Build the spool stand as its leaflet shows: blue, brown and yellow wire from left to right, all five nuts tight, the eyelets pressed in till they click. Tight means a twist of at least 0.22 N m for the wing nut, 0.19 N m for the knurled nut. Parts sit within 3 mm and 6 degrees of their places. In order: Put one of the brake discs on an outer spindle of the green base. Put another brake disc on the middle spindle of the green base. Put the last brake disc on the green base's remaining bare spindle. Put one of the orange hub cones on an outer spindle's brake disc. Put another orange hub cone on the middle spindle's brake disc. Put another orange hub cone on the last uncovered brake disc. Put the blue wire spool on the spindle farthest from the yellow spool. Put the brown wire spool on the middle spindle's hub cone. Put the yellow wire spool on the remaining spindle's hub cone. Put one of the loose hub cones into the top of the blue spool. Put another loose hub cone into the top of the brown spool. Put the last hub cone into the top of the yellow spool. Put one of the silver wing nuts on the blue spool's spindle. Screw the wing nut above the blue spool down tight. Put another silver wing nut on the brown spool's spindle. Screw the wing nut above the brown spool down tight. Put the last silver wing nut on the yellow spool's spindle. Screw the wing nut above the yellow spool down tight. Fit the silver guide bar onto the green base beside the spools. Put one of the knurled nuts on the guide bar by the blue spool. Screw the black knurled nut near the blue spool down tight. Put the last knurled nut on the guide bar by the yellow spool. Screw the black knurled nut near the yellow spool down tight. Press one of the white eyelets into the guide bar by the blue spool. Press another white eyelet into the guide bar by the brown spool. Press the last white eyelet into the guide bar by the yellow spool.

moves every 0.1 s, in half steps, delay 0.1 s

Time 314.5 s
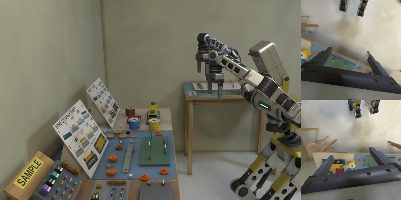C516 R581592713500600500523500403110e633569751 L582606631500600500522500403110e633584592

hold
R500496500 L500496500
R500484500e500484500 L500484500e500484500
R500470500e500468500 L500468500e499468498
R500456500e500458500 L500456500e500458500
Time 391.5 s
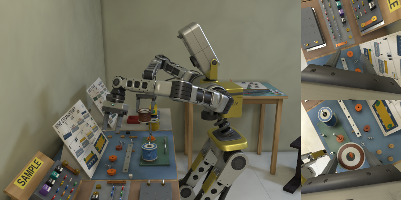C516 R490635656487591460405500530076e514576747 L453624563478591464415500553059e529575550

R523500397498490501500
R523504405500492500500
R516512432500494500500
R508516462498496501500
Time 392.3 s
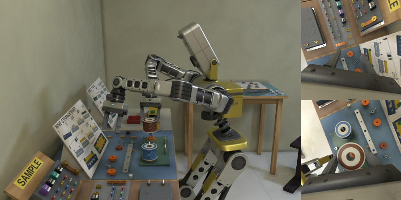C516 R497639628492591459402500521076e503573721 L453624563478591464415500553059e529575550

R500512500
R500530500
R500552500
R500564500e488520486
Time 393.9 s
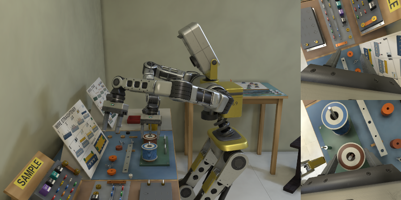C516 R497663628491591459402500521090e498583717 L453624563478591464415500553059e529575550

hold
hold
hold
R502478506
R503454516
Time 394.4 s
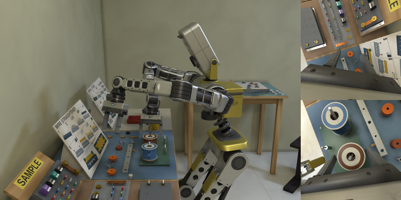C516 R497662629492591459402500521094e498583717 L453624563478591464415500553059e529575550

R503450544e522470552
R505460574500500500503e533476580
R506472594e542490598
R508484603
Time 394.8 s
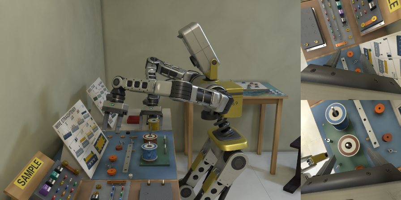C516 R498652640491590458402500521097e503578728 L453624563478591464415500553059e529575549

R509492604
R508496606
R507500609
R507504609503500500503e589540595
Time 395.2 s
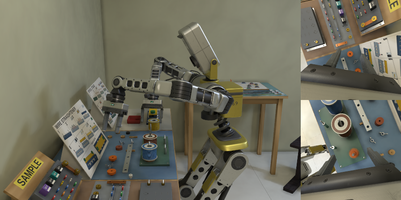C516 R499650663491590458402500521097e516581751 L453624563478591464415500553059e529575549

R509508607e599544587
R509510607e604552572
R509512607
R508516606
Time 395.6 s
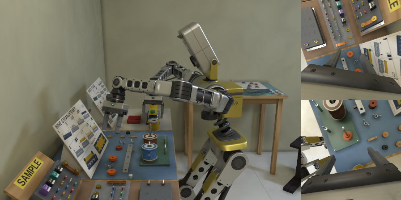C516 R501651683491591459402499521100e537591770 L453624563478591464415500553059e529575549

R508520603
R507524593502500499500
R504528564
R501530536
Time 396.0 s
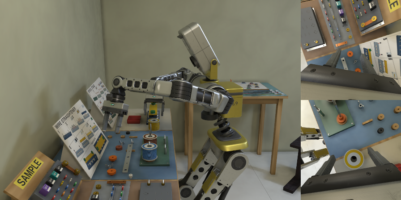C516 R503656706491590458402500521100e559605777 L453624563478591464415500553059e529575550

R500520516
hold
hold
hold
R499516498
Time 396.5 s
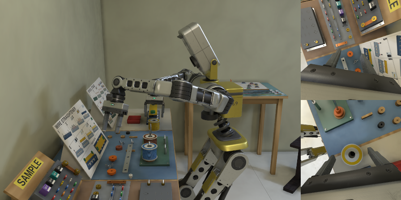C516 R503659709491591459402500521100e563608778 L453624563478591464415500553059e529575550

R499530498
R500536500e493490501
R502534499
R502530499
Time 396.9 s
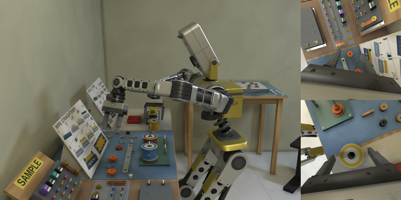C516 R503664709491591459402500521100e562606778 L453624563478591464415500553059e529575550

R500522500
R500512500
R500504500
hold
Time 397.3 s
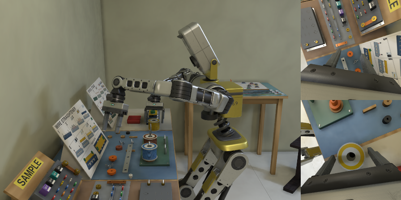C516 R503669708491591459402500521100e561606778 L453624563478591464415500553059e529575550

R500500500500500500465
hold
hold
hold
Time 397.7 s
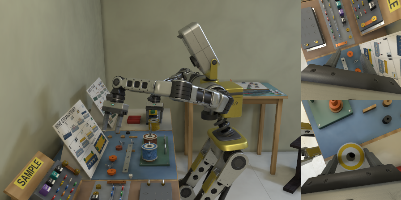C516 R503669708491591459402500521077e561606778 L453624563478591464415500553059e529575550

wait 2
R499472496
R498444488
R495428465
R493424441
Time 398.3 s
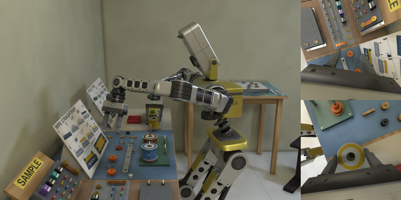C516 R503664707491591459402500521077e561606778 L453624563478591464415500553059e529575550

R492428425
R493436417
R491442411
R488448408e410438455
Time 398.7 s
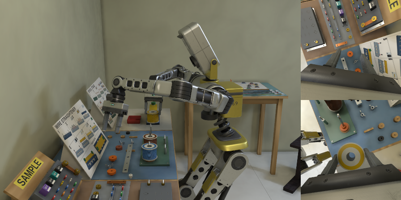C516 R501649693491591459402500521077e547598775 L453624563478591464415500553059e529575550

R489454405497500500500e414434444
R491460406
R491468411
R491480421
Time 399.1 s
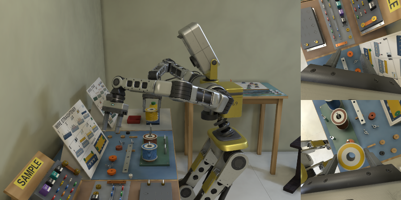C516 R499639672491591459402500521077e528584763 L453624563478591464415500553059e529575550

R494498445
R497512474
R499512493
hold
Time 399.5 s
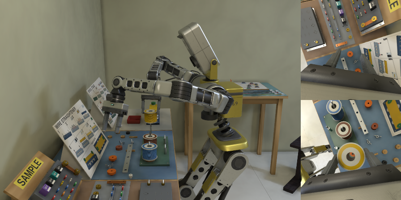C516 R498638660491591459402500521077e518580753 L453624563478591464415500553059e529575550

hold
hold
R500514500
R500532500
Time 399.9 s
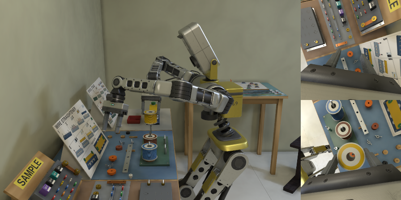C516 R498639660491591458402500521077e518580753 L453624563478591464415500553059e529575550

R500550500
R500564503e488518492
R501568502
R500564500
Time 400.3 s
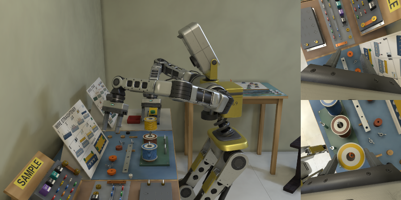C516 R498651660491591459402500521077e516583752 L453624563478591464415500553059e529575550

R500550500
R500532500
R501522502
R501518502
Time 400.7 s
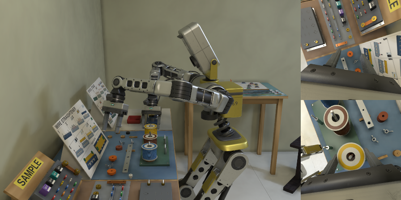C516 R498661660491591458402500521077e513588750 L453624563478591464415500553059e529575550

R500510500
hold
hold
R500500500500500500517
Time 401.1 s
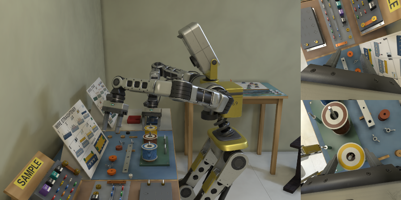C516 R498663660491591459402500521077e512589750 L453624563478591464415500553059e529575550

hold
hold
hold
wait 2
R498472501500506500500 L499512514
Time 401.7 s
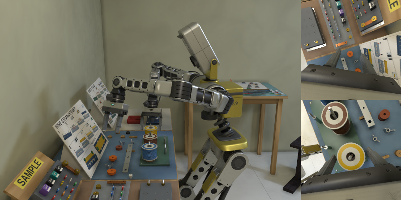C516 R498663660491591459402500521094e512590750 L453624563478591464415500553059e529575550

R494442502498514501495 L496528529
R484424506498524501500e520462512 L494546549
R469418510497532500496e523460512 L493558560
R455420514496536501500e523468512 L491566567
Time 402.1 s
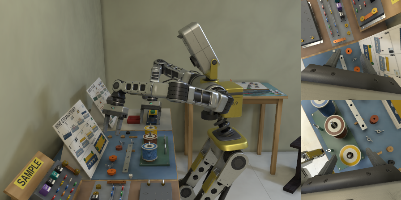C516 R495650661485590459406500534085e515585752 L452631571478591464415500553059e527577552

R441428520497536503496e519476510 L491568567
R431442526497536503500e514482504 L491568567
R422452529497536503496e508486501 L491570567
R415462532497536503500e503490497 L491570567
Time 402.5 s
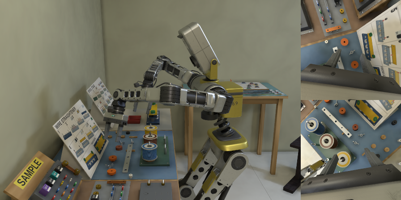C516 R482636665473589462418500558077e519579754 L450646586478591464415500553059e519583560

R413472533498536501496e496492493 L491570565
R412482535498536501500e491494489 L492572559
R410488536498536504496e488496486 L492570553
R409496537498536504500e486498483 L497558537
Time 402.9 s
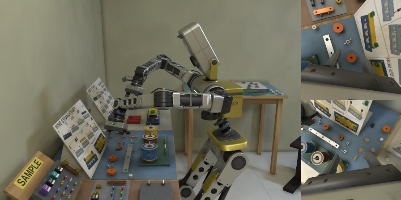C516 R463630673463588470437500578069e519577753 L449661599478591464415500552059e513591571

R410502536498536504497e482498479 L498542520
R412508535498536504500 L499522506
R412514535499536506496
R412520535499536506500 L500500500
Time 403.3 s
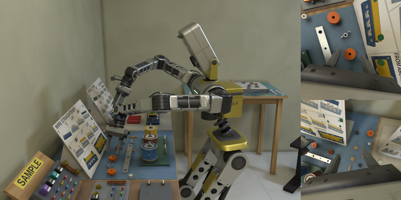C516 R444631681454586480460500592062e515577748 L448669603478591464415500552059e511597576

R415528535498536504500
R417536535498536504500
R420542535501536504500
R425548532501536504500
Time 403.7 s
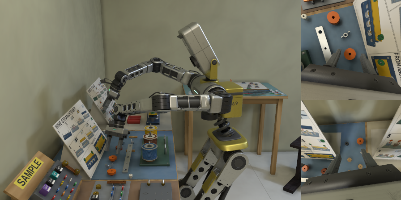C516 R427636687449585491483501598062e508580741 L448669603478591464415500553059e511597576

R431556529499536506497
R439566527501536504500
R447574524501536504500
R459580519502536506500e473544439
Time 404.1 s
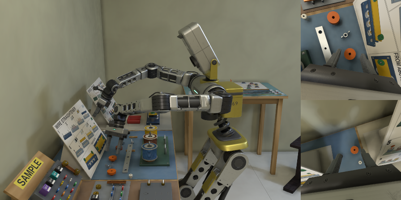C516 R411650695446584507513500599059e501587730 L448669603478591464415500553059e511597576

R473584515501534504500
R485572507501526504500
R494558502500518503500
R498532501501510502500
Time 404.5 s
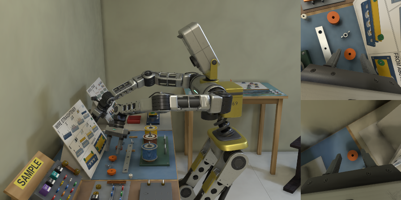C516 R405666697447582520535500594059e496598718 L448669603478591464415500553059e511596576

hold
hold
L500518500
L500536500
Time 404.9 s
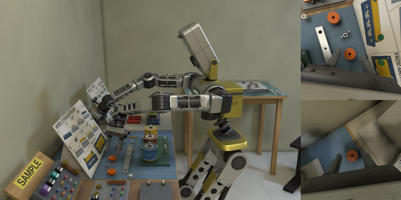C516 R405669698447582522538500593059e496600716 L448669603478591464415500553059e511596576

L500540500
L500530500
L500518500
hold
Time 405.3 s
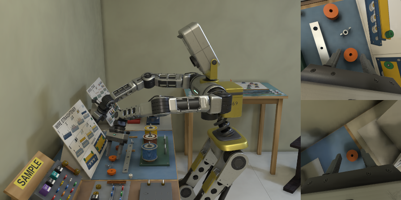C516 R405669698447582522538500593059e496600716 L448677603478591464415500553059e510601578

hold
L500500500500500500474
hold
hold
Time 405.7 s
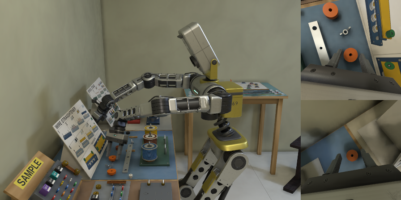C516 R405669698447582522538500593059e496600716 L448677603478591464415500553041e510601578

hold
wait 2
L506472501500500500490
L513444500
L531428497
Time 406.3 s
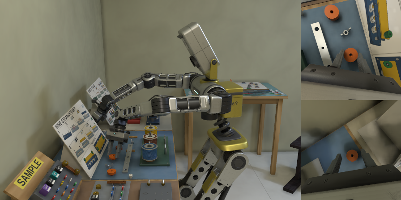C516 R405669698447582522538500593059e496600716 L449673603477591464415500553041e511600577

L555428494
L573430491
L583436490e532444447
L588444489e532448455
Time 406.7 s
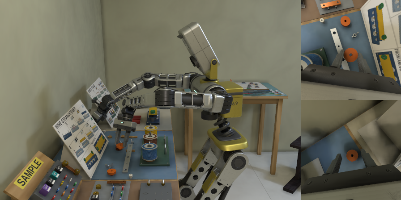C516 R405669698447582522538500593059e496600716 L461658602477591464415499553041e515589568

L590450490
L593456490
L593460490
L590470490
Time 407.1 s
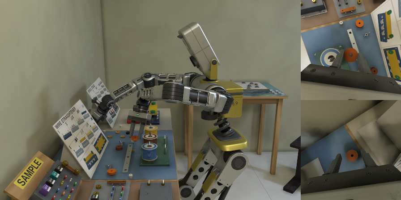C516 R405669698447582522538500593059e496600716 L481647600477591464415499553041e522579558

L582482492
L554500496
L527514498
L510516499
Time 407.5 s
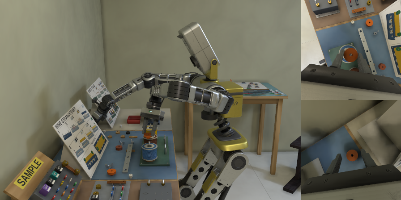C516 R405669698447582522538500593059e496600716 L495645598477591464415500553041e528576551

hold
L500500500
hold
L500500500
L500506500
L501512502
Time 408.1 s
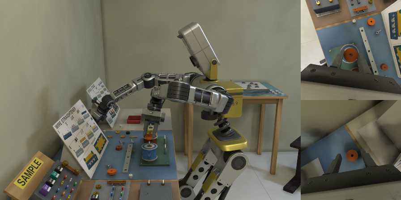C516 R405669698447582522538500593059e496600716 L496646598478591464415500553041e527577551

L501516502
L501516502
L500516500
L500518500e497502503
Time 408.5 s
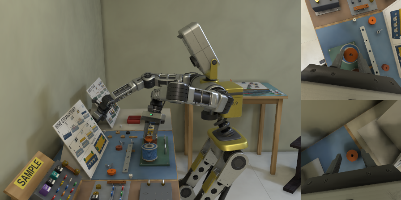C516 R405669698447582522538500593059e496600716 L496649598478591464415500552041e526578552

L500522500
L498526501
L500530500
L500528500
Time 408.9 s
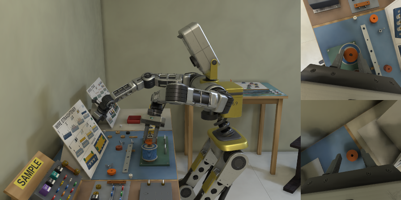C516 R405669698447582522538500593059e496600716 L496654599478591464415500553041e525580553

L500516500
hold
hold
hold
L500500500500500500516
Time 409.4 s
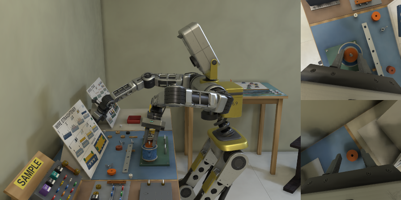C516 R405669698447582522538500593059e496600716 L496658599478591464415500553041e524582553

hold
hold
hold
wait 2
L496476498
